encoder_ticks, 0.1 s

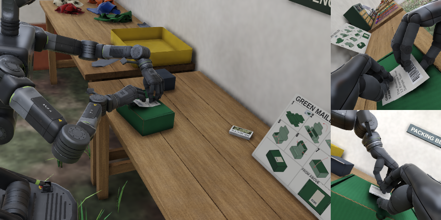R joints 67 46 -84 121 -24 -43 99, 525 -26 106, 58 48 -65, 62 25 74, 19, tips 16 27 125, 21 61 126, 4 61 125, -13 62 121, -28 64 110. L joints 74 24 -59 77 88 -58 -26, 595 -1 93, 4 -25 -97, -39 89 -25, 0, tips 15 -49 117, 24 -54 127, 4 -47 123, -13 -51 122, -27 -53 110. Torso joints 208. Base. Camera 296 -1419 851, 22 85 -49, 98 -20 9
2805,2568,1092,3426,1780,1563,3171,19,16,27,125,21,61,126,4,61,125,-13,62,121,-28,64,110,2893,2318,1372,2919,3049,1389,1756,0,15,-49,117,24,-54,127,4,-47,123,-13,-51,122,-27,-53,110,208,0,0,2048

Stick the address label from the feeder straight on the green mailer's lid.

2803,2572,1092,3432,1780,1560,3170,16,15,31,125,21,62,126,4,62,125,-13,62,121,-28,64,110,2890,2318,1371,2914,3050,1389,1753,0,10,-44,119,24,-53,127,3,-50,125,-13,-50,122,-27,-53,110,208,0,0,2048
